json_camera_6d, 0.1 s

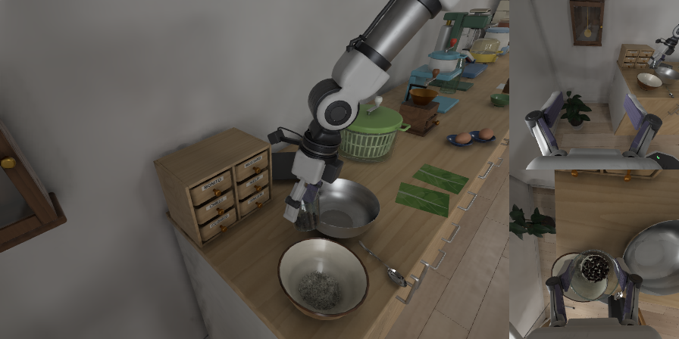R 95 75 546, -14 82 55, 62 -37 70, 67. L 67 308 -101, -61 -19 77, 76 -40 51, 96. Camera 535, -6 -83 -56
{"right": {"position": [0.095, 0.075, 0.546], "rotation": [-0.774, -0.437, 0.458, 0.618, -0.366, 0.696], "gripper": 0.067}, "left": {"position": [0.067, 0.308, -0.101], "rotation": [-0.209, -0.897, -0.389, 0.761, -0.399, 0.512], "gripper": 0.096}}

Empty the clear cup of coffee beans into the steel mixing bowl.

{"right": {"position": [0.136, 0.068, 0.562], "rotation": [-0.692, -0.387, 0.610, 0.719, -0.289, 0.632], "gripper": 0.057}, "left": {"position": [0.067, 0.308, -0.101], "rotation": [-0.208, -0.898, -0.388, 0.760, -0.398, 0.513], "gripper": 0.096}}
